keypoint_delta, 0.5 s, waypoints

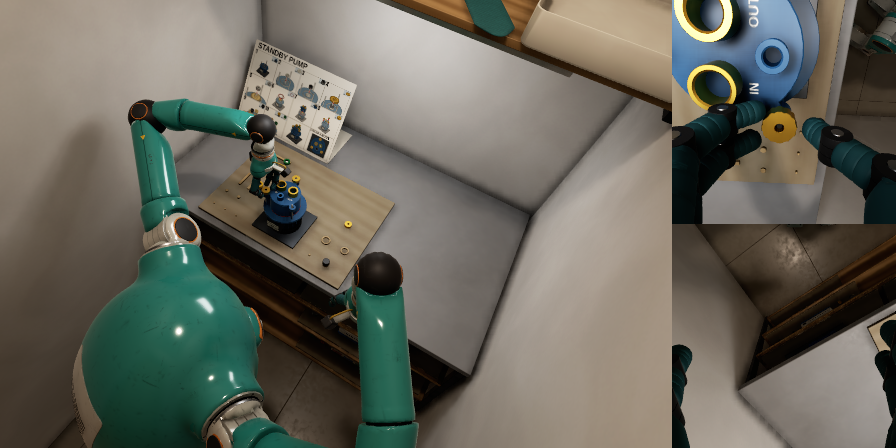R 123 786 295, 0 100 0, -49 0 87, 126, tips 0 -75 146, 12 74 147, -12 74 147. L -107 959 778, 0 100 0, -50 0 -86, 27, tips 0 22 145, 12 -21 147, -12 -24 146. Base. Camera 1145, 9 82 57, 99 -11 0

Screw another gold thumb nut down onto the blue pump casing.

R500500500 L503501500551500498447500503t500499500i500500501m500503500 B500500500
